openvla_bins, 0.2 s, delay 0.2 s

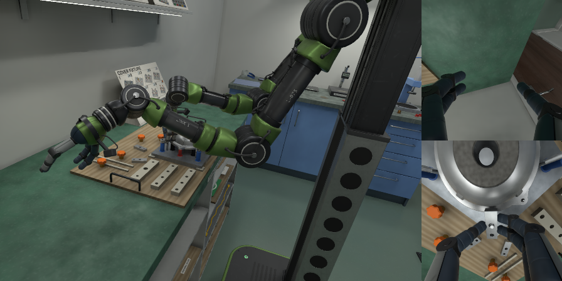R -180 -11 1110, -13 91 40, 48 41 -77, 16, tips 0 -17 145, 12 17 147, -12 15 146. L -371 60 678, -67 71 22, -29 2 -96, 89, tips 0 53 145, 12 -53 146, -12 -53 146. Base. Camera 560, 12 -90 -41

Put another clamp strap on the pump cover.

128 131 129 128 128 128 1 128 128 128 128 128 128 128 128 128 128 128 128 128 128 128 179 128 128 128 128 128 128 128 128 128 128 128 128
